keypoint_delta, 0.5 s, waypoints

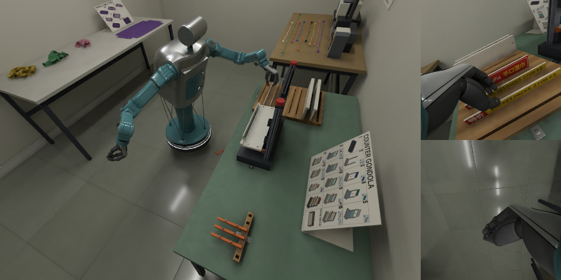R -597 811 638, -90 34 -28, 35 94 2, 0, tips 15 42 124, 24 50 125, 6 50 125. L 402 790 1250, -4 93 -36, -90 12 41, 18, tips 15 -31 124, 24 -63 126, 6 -63 125. Base. Camera 1600, -4 74 67, 100 5 0

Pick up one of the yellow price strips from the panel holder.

Rt500503499i500498500m500498499 L502545499494499502502498498t500500500i500500500m500500500 B500500500
